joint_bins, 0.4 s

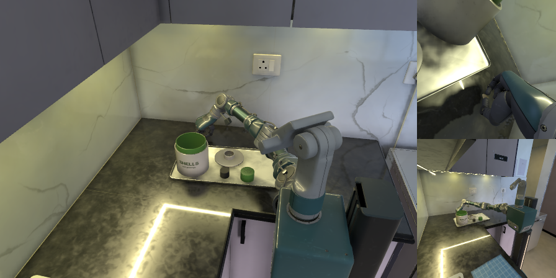R joints 50 72 -24 37 93 -75 -80, 487 -692 11, 10 -19 -98, 87 50 -1, 1, tips 18 34 106, 19 57 107, 7 44 64, -10 41 58, -22 41 52. Torso joints 604. Base. Camera 133 548 884, 21 -80 -56, -97 -24 -3

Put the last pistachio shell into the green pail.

115 151 135 188 138 114 186 0 128 128 128 128 128 128 128 128 128 128 129 127 128 128 128 128 128 128 128
